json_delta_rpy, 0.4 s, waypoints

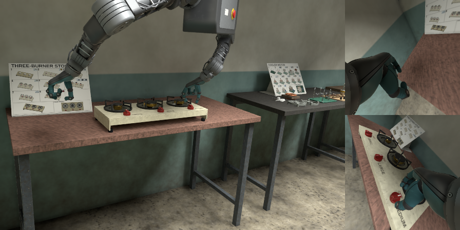R 126 -198 125, 2 -1 -100, 100 8 2, 47, tips 15 16 125, 23 78 125, 6 78 125, -10 40 66. L 487 399 177, 1 -1 -100, -92 -39 0, 18, tips 17 -24 106, 17 -71 107, 6 -43 74, -10 -40 66. Base. Camera -439 1311 490, 39 -88 -27, -90 -42 6

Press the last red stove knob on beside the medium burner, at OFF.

{"right": {"position": {"x": -1.0, "y": 1.4, "z": -4.2}, "rotation": {"roll": 0.0, "pitch": 0.8, "yaw": -16.1}, "grip": 0.50, "thumb": {"thumb_x": 0.1, "thumb_y": -0.3, "thumb_z": 0.0}, "index": {"index_x": -0.1, "index_y": -0.2, "index_z": 0.5}, "middle": {"middle_x": 0.0, "middle_y": 0.5, "middle_z": 0.2}, "ring": {"ring_x": 0.0, "ring_y": -0.1, "ring_z": -0.4}}, "left": {"position": {"x": 0.2, "y": -0.1, "z": 0.0}, "thumb": {"thumb_x": 0.0, "thumb_y": 0.1, "thumb_z": 0.0}, "index": {"index_x": 0.0, "index_y": -0.1, "index_z": 0.1}, "middle": {"middle_x": 0.1, "middle_y": 0.2, "middle_z": -0.7}, "ring": {"ring_x": 0.0, "ring_y": 0.0, "ring_z": 0.1}}, "base": {"forward": -0.1, "left": 0.0, "turn_left": 0.0}}
